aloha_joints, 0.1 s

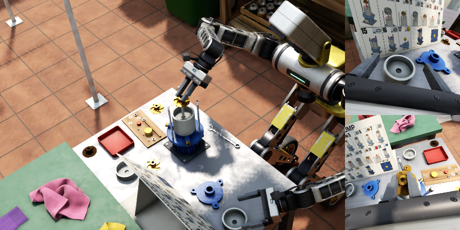R joints 122 33 -89 86 -106 82 55, 588 -153 282, 77 -3 -64, -3 -100 0, 21. L joints 82 55 -85 74 -46 24 -51, 671 256 69, 75 -58 -31, -61 -79 0, 100. Torso joints 160. Base. Camera 1283 850 1438, -38 -59 -71, -78 62 -10
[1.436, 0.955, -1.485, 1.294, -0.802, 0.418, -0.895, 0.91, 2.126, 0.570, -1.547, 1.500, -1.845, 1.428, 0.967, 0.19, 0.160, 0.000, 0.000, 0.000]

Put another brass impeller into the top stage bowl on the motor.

[1.436, 0.955, -1.486, 1.295, -0.802, 0.418, -0.895, 0.91, 2.114, 0.580, -1.551, 1.523, -1.857, 1.420, 0.983, 0.00, 0.160, 0.000, 0.000, 0.000]
